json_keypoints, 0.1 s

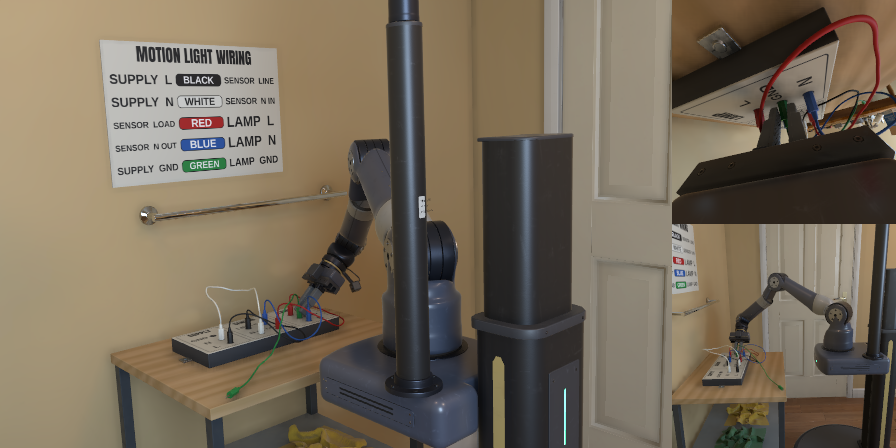R 586 -127 56, 7 73 -68, -100 10 1, 13. Base. Camera -751 886 516, 75 -64 -15, -65 -76 -4
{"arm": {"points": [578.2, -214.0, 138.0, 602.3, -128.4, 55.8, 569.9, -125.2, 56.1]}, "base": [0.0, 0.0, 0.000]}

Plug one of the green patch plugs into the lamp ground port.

{"arm": {"points": [577.9, -213.9, 139.0, 608.0, -129.6, 56.1, 563.7, -125.2, 56.4]}}
